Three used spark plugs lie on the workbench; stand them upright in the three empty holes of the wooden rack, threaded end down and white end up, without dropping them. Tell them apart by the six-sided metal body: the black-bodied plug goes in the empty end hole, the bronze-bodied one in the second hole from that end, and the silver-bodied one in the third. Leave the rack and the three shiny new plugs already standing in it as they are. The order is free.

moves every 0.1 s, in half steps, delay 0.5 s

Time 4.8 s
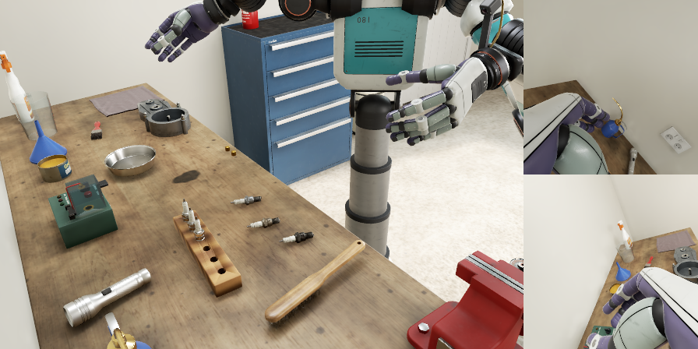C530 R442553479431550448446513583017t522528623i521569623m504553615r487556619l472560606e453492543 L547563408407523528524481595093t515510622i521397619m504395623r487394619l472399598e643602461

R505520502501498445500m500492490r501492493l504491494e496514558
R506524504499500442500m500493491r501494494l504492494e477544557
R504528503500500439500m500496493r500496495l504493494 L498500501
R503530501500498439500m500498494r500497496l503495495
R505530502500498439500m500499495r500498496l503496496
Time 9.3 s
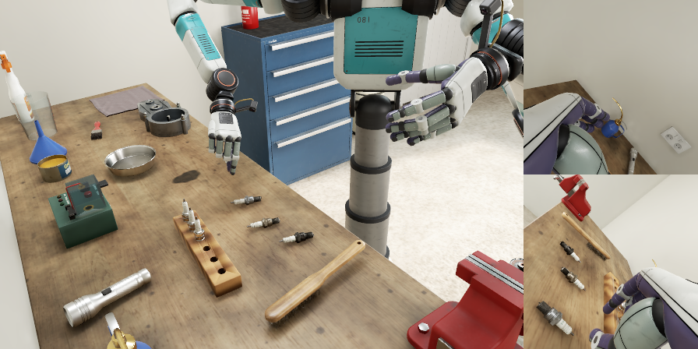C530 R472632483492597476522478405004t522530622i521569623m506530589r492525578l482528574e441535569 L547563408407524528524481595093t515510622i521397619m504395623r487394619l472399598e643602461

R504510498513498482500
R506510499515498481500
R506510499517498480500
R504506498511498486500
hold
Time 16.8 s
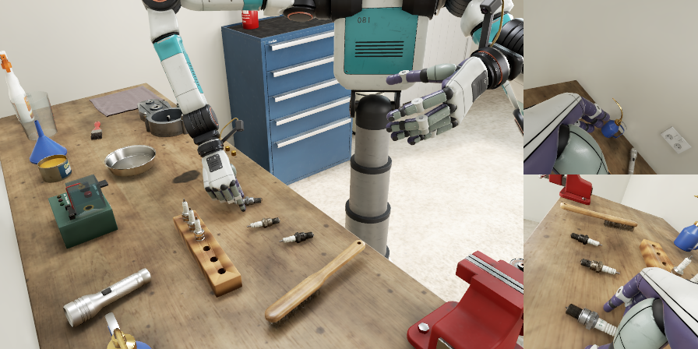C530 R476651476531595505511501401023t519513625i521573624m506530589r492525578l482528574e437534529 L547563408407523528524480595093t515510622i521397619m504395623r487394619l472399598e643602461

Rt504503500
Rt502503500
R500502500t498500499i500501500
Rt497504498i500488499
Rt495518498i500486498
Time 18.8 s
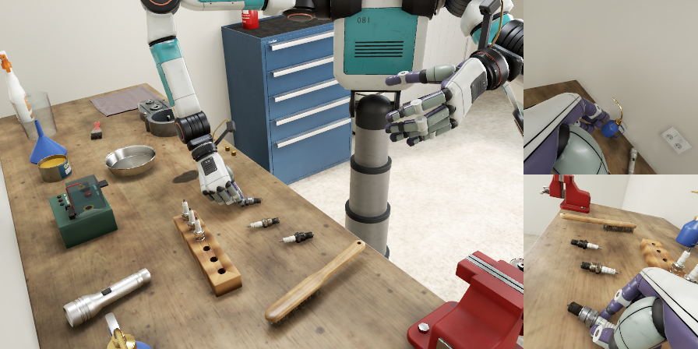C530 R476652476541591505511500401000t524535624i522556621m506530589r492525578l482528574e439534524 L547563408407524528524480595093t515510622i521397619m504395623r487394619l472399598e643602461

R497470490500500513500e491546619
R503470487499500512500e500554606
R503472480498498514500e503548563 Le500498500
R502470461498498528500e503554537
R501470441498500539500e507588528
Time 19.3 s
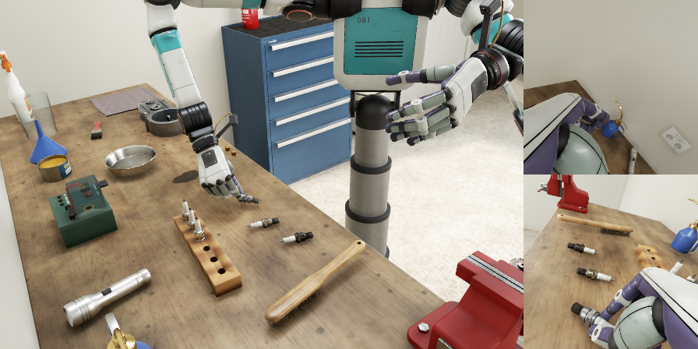C530 R475645475532595504511501401000t524535624i521556621m506530589r492525578l482528574e437533537 L547563408407523528524480595093t515510622i521397619m504395623r487394619l472399598e643602461

R495468428497502547500e519634515
R495474424496502549500e530656489
R495476420495500552500
R496478417498500553500
R497480419498500553500
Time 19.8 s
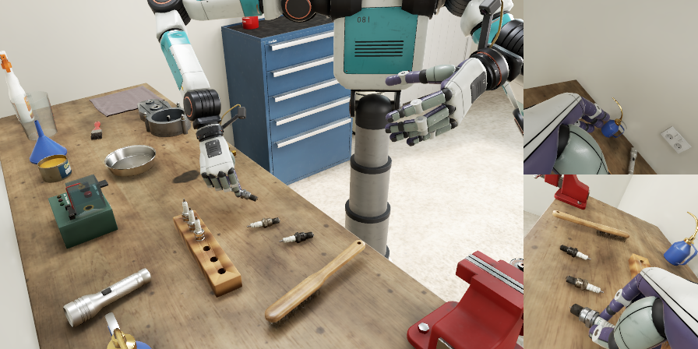C530 R474638466511599503511501401000t524535624i521556621m506530589r492525578l482528574e438551555 L547563408407523528524480595093t515510622i521397619m504395623r487394619l472398598e643602461

R497482420496500554500
R490484424496500554500
R481490429497500551500
R469502448499500541500
R459512472499500532500
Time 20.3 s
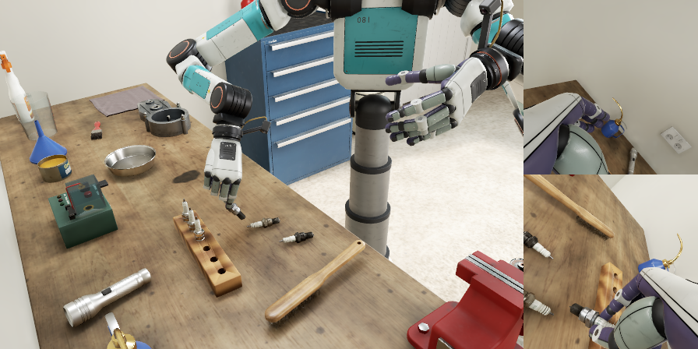C530 R471631444464593499509503400000t524535624i521556621m506530589r492525578l482528574e448586542 L547563408407524528524480595093t515510622i521397619m504395623r487394619l472399598e643602461

R459514490499500521500
R470512498498500510500
R483508502498500505500
hold
R499500503
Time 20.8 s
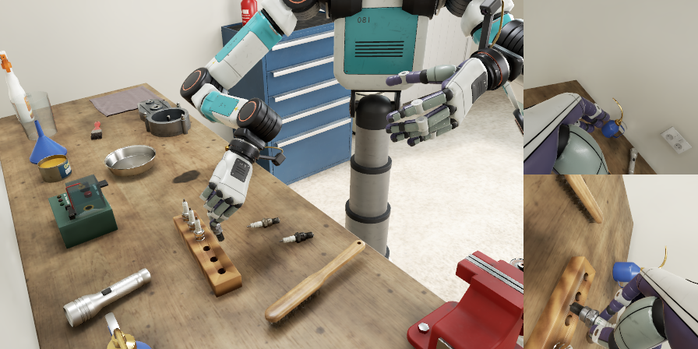C530 R463628427430571498507504400000t524535624i521556621m506530589r492525578l482528574e456596525 L547563408407524528524480595093t515510622i521397619m504395623r487394619l472398598e643602461

R498500501
hold
hold
hold
R501498502
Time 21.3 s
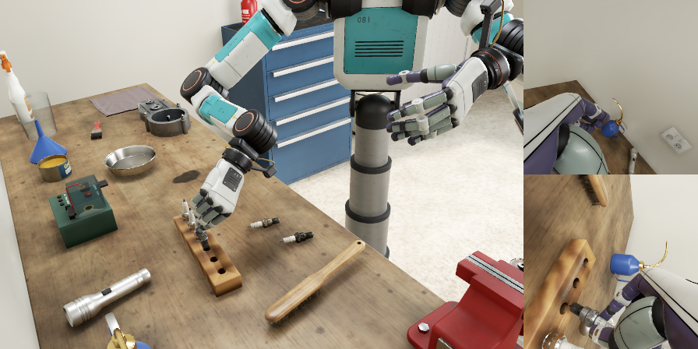C530 R459630427426567497507503400000t524535624i521556621m506530589r492525578l482528574e456596526 L547563408407524528524481595093t515510622i521397619m504395623r487394619l472399598e643602461

hold
R503498501
hold
hold
R499498498506498495500
R499498498513498491500
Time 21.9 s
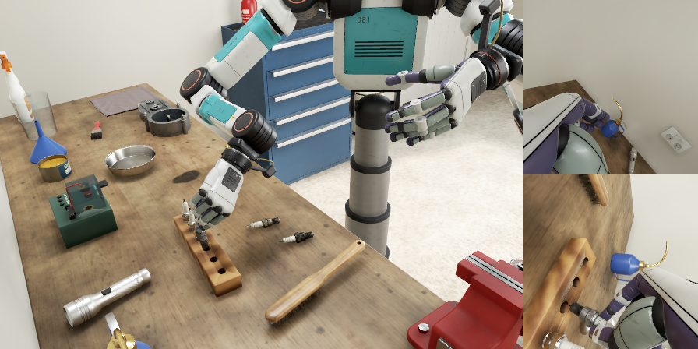C530 R459630427426567497507503400000t524535624i521556621m506530589r492525578l482528574e456596526 L547563408407524528524480595093t515510622i521397619m504395623r487394619l472399598e643602461

R498498496516498487500
R498498496517496485500
R498496496516496487500
R496498497512498492500
R500500500506500495500
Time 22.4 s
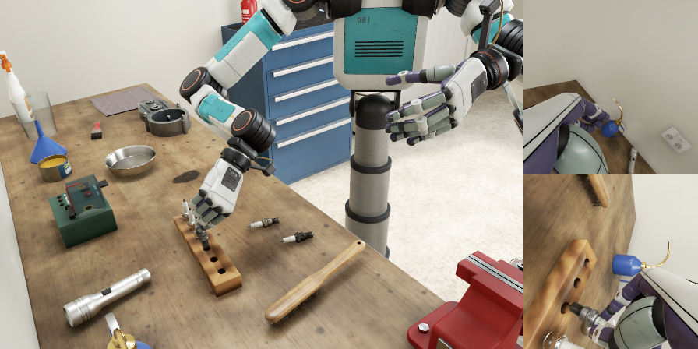C530 R459630427428570500508508401000t524535624i521556621m506530589r492525578l482528574e455595525 L547563408407524528524481595093t515510622i521397619m504395623r487394619l472399598e643602461

hold
hold
R500498500
hold
R496496500501500497500
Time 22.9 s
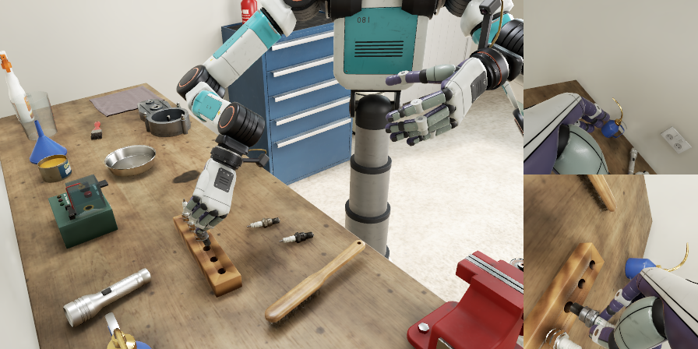C530 R459630426435576507511519402000t524535624i521556621m506530589r492525578l482528574e455593521 L547563408407524528524480595093t515510622i521397619m504395623r487394619l472398598e643602461

R489496501500500496500 L501498502
R488500499
R495506498
R497506499
R497506499
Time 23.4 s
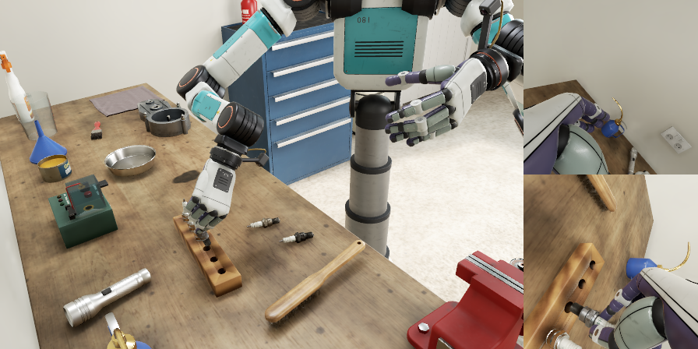C530 R459630426436576508511519402000t524535624i521556621m506530589r492525578l482528574e455593521 L547563408407524528524480595093t515510622i521397619m504395623r487394619l472399598e643602461

R498506501500500504500
R502506504500500509500
R508506503499500512500
R513508503498500514500
R515512503499500516500
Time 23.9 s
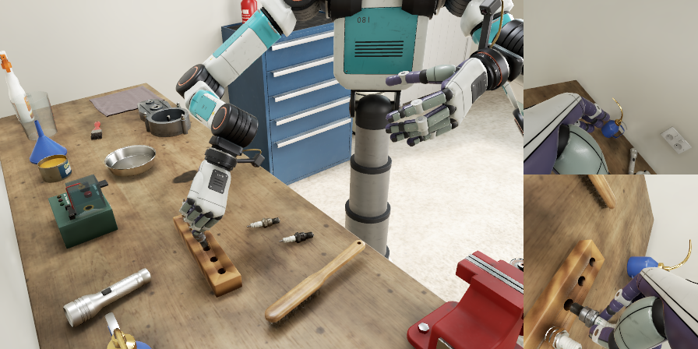C530 R456631426437577508511519402000t524535624i521556621m506530589r492525578l482528574e454592522 L547563408407523528524481595093t515510622i521397619m504395623r487394619l472398598e643602461

R515516503500500518500
R513520503501500515500t502508498
R511522503501500511500i500496499
R505520504501500506500
Rt504510497i500499500
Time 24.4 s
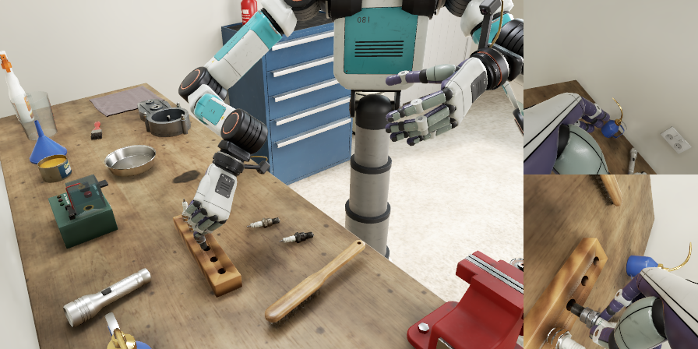C530 R458632426428569507509519402000t523534624i521556621m506530589r492525578l482528574e456595521 L547563408407524528524481595093t515510622i521397619m504395623r487394619l472399598e643602461

Rt504509497i500497499
R498518505
R498516505
R498510505
R496500506
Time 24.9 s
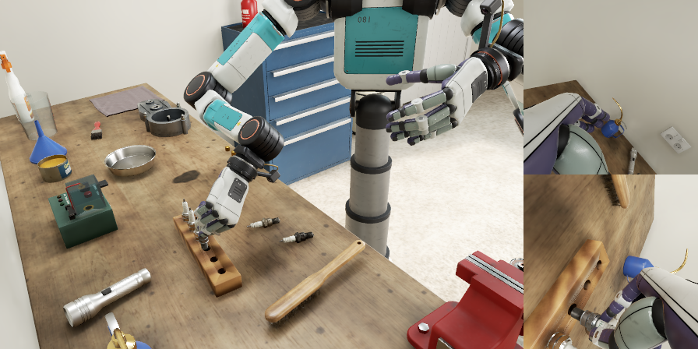C530 R460633426422562506507518402000t522532625i521553621m506530589r492525578l482528574e459597519 L547563408407523528524481595093t515510622i521397619m504395623r487394619l472398598e643602461

R496486505
R496476502502500495500t501509498
R491476500501500484500t497508498i500495498
R487482502502500474500t495507498
R489490501502500474500t495507498e481478507
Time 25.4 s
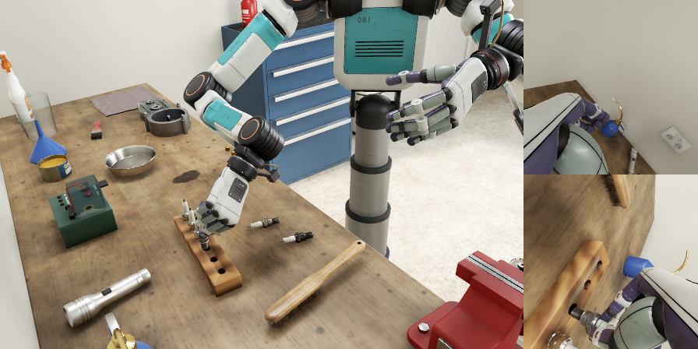C530 R460633426422562506507519402000t523533624i521554621m506530589r492525578l482528574e459597519 L547563408407523528524481595093t515510622i521397619m504395623r487394619l472399598e643602461

R490494498501502479500 L497500499
R494498501501500488500t500507498i499494498
R499498503500500496500
hold
R500500500
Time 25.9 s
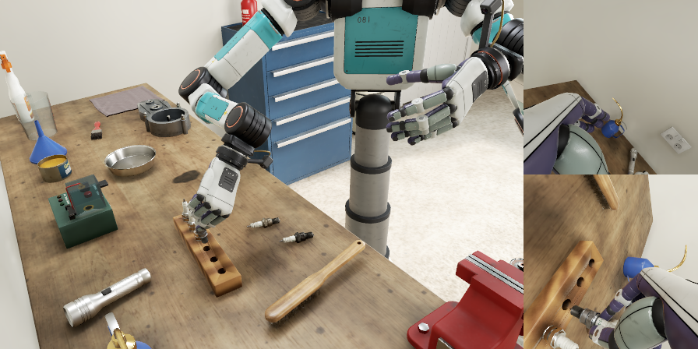C530 R458629426433574507511520403000t522534624i521556621m506530589r492525578l482528574e455593520 L547563408407524528524481595093t515510622i521397619m504395623r487394619l472398598e643602461

hold
R501504502495502496500
R501510502490504489500
R501514502487506488500
R498514501488506490500
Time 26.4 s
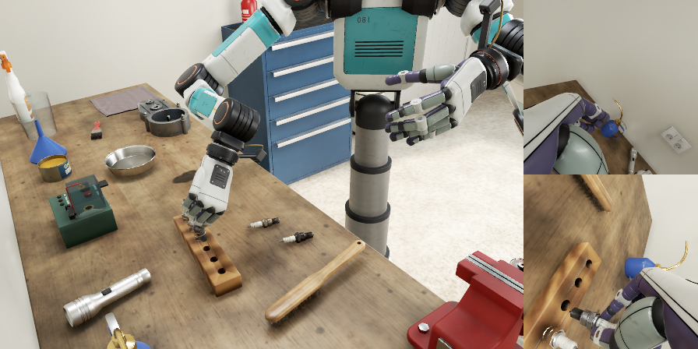C530 R458629426437577508511519402000t521534624i521556621m506530589r492525578l482528574e454591521 L547563408407524528524480595093t515510622i521397619m504395623r487394619l472399598e643602461

R496510500492502493500
R496508500
R496508500500500500500
R498508501499500503500
R505508502498500510500
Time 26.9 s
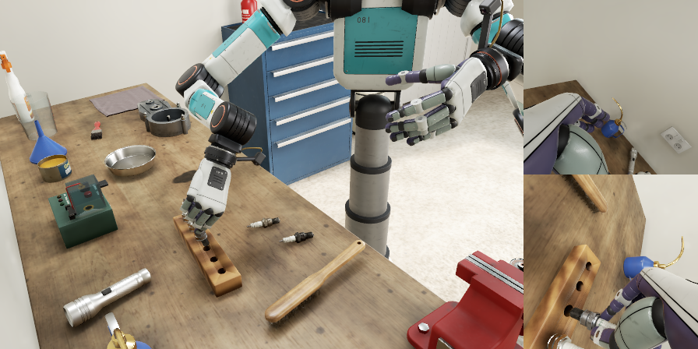C530 R458632426443582504509510401000t521534624i521556621m506530589r492525578l482528574e454593525 L547563408407524528524481595093t515510622i521397619m504395623r487394619l472399598e643602461

R512508501499500516500
R514510502499500521500
R514512502499500521500
R514514502500500518500
R510514502500500513500
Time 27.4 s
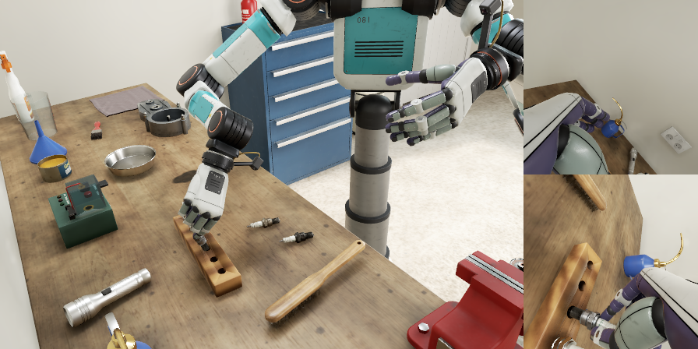C530 R457634426442581502508509401000t521534624i521556621m506530589r492525578l482528574e454594526 L547563408407524528524480595093t515510622i521397619m504395623r487394619l472399598e643602461

R505508502499500507500
R503502501499500503500
hold
R499498503
R501500497t503491500i500507502
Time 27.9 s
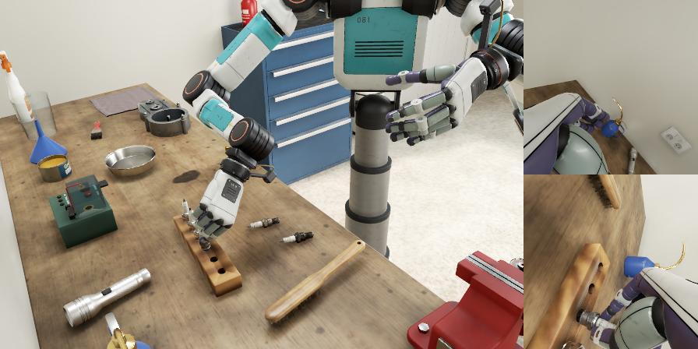C530 R460637426429571502507510401000t521534624i521556621m506530589r492525578l482528574e458598524 L547563408407524528524480595093t515510622i521397619m504395623r487394619l472399598e643602461

Rt504485499i499506501
Rt506486498i498506501
Rt503489498i499506501
Rt498502499i501506500
R499498503t496508500i502506501
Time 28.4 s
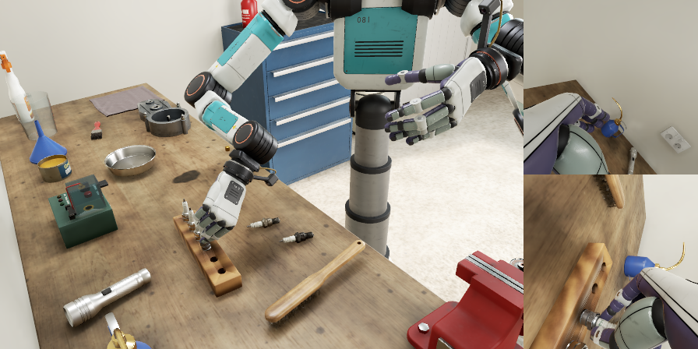C530 R460638426428570502507509401000t522533624i521557621m506530589r492525578l482528574e458598524 L547563408407524528524480595093t515510622i521397619m504395623r487394619l472398598e643602461

Rt496510500i501505500
Rt498507500i501502500
hold
hold
R513492500
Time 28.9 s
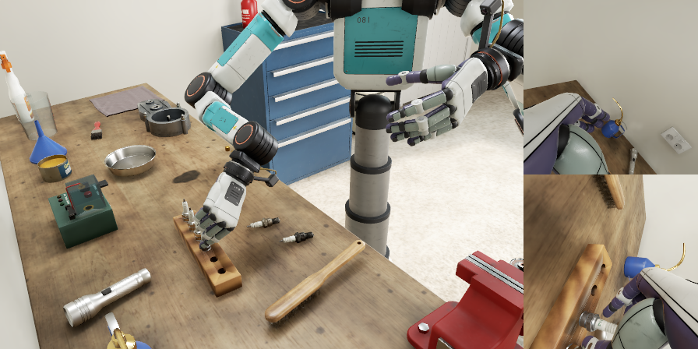C530 R460637426428570502507509401011t524523623i520567623m506530589r492525578l482528574e458598524 L547563408407524528524480595093t515510622i521397619m504395623r487394619l472398598e643602461

R530484501
R545478504500500496500
R550476510502498486500
R541484526502496470500
R526496543506494454500
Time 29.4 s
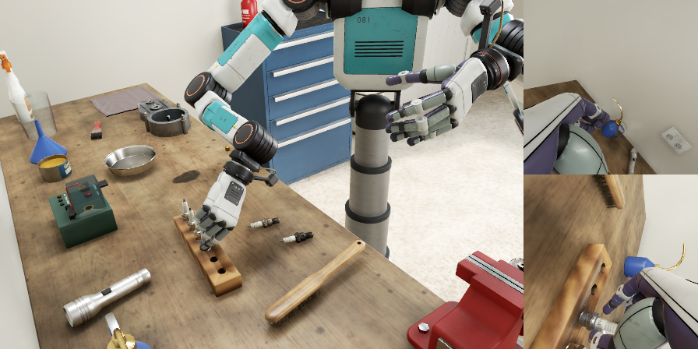C530 R461637426428570502507509401005t522529623i521569623m506530589r492525578l482528574e459599524 L547563408407524528524481595093t515510622i521397619m504395623r487394619l472399598e643602461

R516502548506494445500
R514502549505494444500
R514504549506492445500
R513504547506492445500
R513508547505494444500
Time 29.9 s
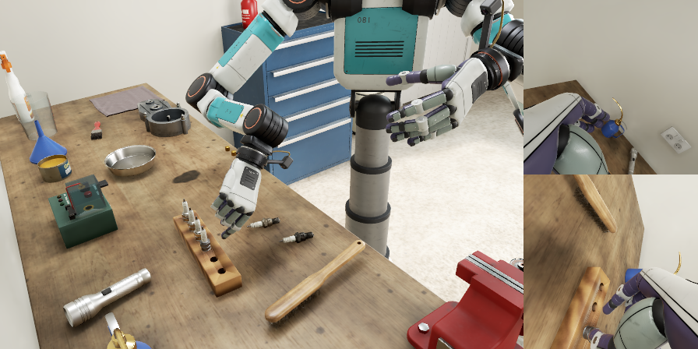C530 R473633431445583501512510401005t522530623i521569623m506530589r492525578l482528574e457598527 L547563408407523528524480595093t515510622i521397619m504395623r487394619l472398598e643602461

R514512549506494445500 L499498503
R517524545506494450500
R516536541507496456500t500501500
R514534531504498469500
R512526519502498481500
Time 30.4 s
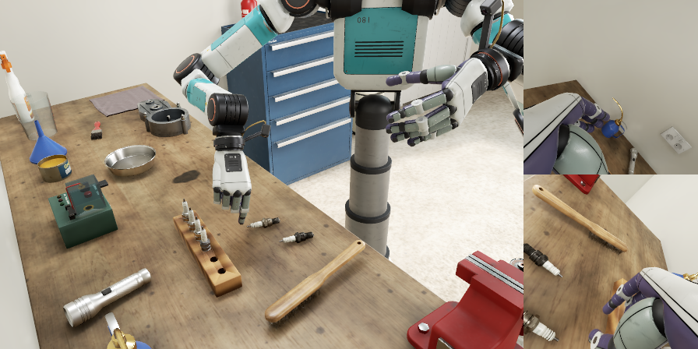C530 R479636444493600504523505403005t522530623i521569623m506530589r492525578l482528574e448588543 L547563408407523528524481595093t515510622i521397619m504395623r487394619l472399598e643602461

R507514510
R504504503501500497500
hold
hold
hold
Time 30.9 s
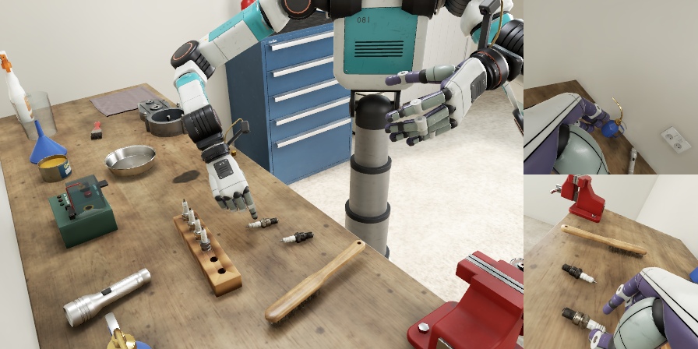C530 R484643454527596508528500404004t522530623i521569623m506530589r492525578l482528574e447584552 L547563408407524528524481595093t515510622i521397619m504395623r487394619l472399598e643602461

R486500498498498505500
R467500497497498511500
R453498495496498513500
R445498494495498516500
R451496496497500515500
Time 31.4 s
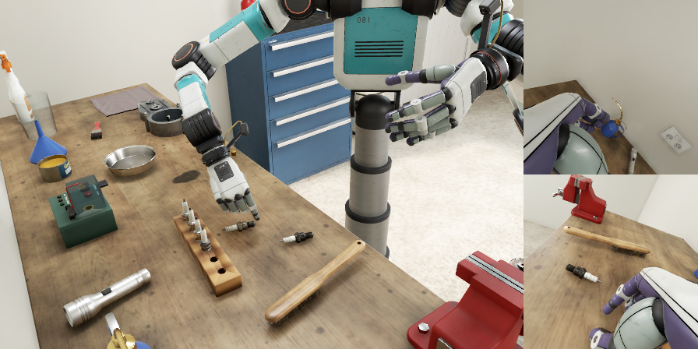C530 R484644454528596508528500404004t522530623i521569623m506530589r492525578l482528574e448585552 L547563408407524528524481595093t515510622i521397619m504395623r487394619l472399598e643602461

R465498498497500511500
R481498498
R495498498499500503500
R500498500
hold
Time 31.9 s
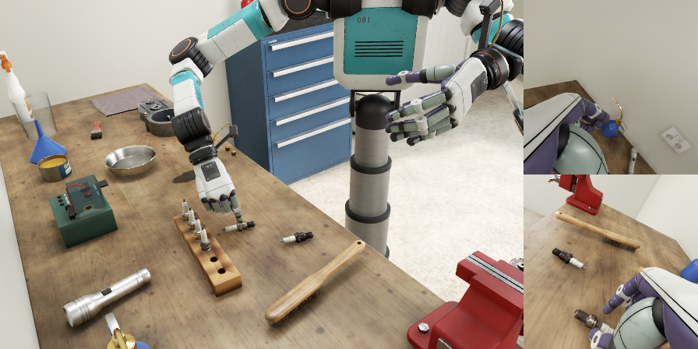C530 R472644453516599505529500404004t522530623i521569623m506530589r492525578l482528574e446581552 L547563408407524528524481595093t515510622i521397619m504395623r487394619l472399598e643602461

R500502500
R504510495502498495500
R508520494503498492500
R508526494501498493500
R507528496502500495500
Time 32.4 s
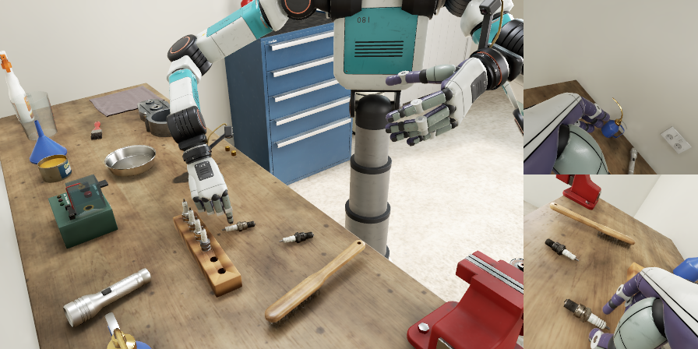C530 R469643453513599504529500404004t522530623i521569623m506530589r492525578l482528574e445580552 L547563408407524528524480595093t515510622i521397619m504395623r487394619l472398598e643602461

R503522501
R501516502500500500500
R502510499
hold
R502500499t499500500
